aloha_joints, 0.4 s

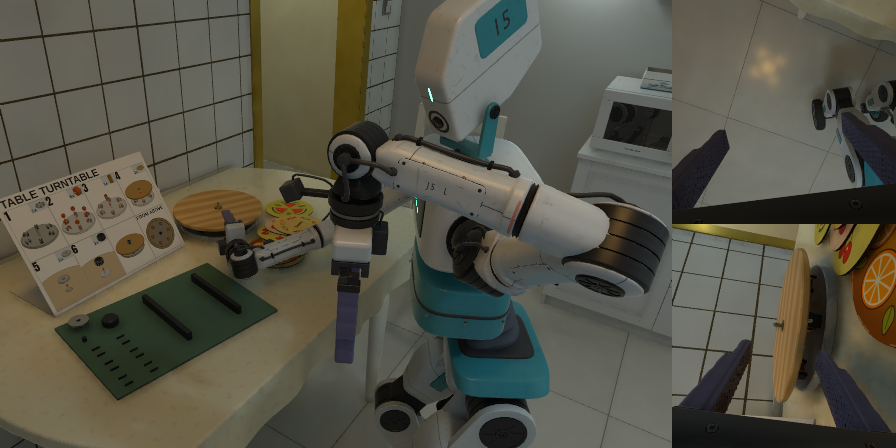R joints 47 5 -52 47 -44 -97 10, 645 -343 77, 40 -91 -11, -5 10 -99, 74. L joints 24 126 2 118 133 -97 24, 270 385 342, 0 0 -100, 0 -100 0, 128. Torso joints 308. Base. Camera 262 996 820, 4 -88 -47, -100 -7 5
[0.421, 2.204, 0.035, 2.061, 2.329, -1.699, 0.414, 1.00, 0.824, 0.087, -0.914, 0.825, -0.762, -1.689, 0.177, 0.58, 0.308, 0.000, 0.000, 0.000]

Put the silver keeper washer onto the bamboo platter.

[0.421, 2.205, 0.036, 2.060, 2.330, -1.701, 0.413, 1.00, 0.832, 0.119, -0.921, 0.910, -0.740, -1.723, 0.122, 0.58, 0.308, 0.000, 0.000, 0.000]
